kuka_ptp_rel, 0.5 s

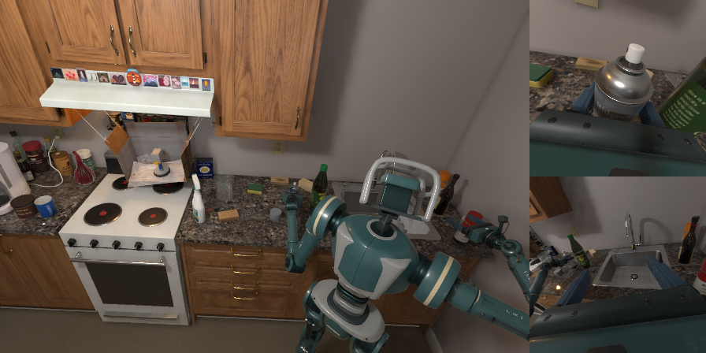R joints 61 86 -51 124 -41 29 -45, 444 -198 1288, 52 83 -18, 85 -53 0, 100. L joints -15 7 53 121 -148 44 -14, 350 587 1038, 80 53 -28, 54 -84 -1, 66. Torso joints 505. Base. Camera -799 -147 2058, 63 53 -56, 67 -74 6

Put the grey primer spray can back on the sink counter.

L: PTP_REL {A1 0.05, A2 -0.01, A3 0.01, A4 -0.01, A5 -0.12, A6 0.13, A7 0.04}
L: GRIP(92.4)
